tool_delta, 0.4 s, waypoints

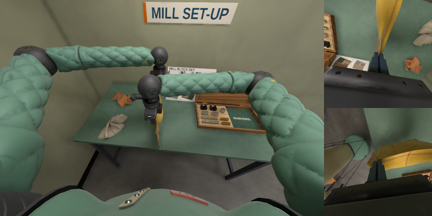R -44 448 323, 1 100 0, 10 0 99, 2. L -13 430 546, 0 100 0, -99 0 10, 3. Base. Head 3 47. Camera 1587, 0 74 67, 100 0 0

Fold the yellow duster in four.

R499500499501501499498 L500500501500499499497 B500501500 E501499
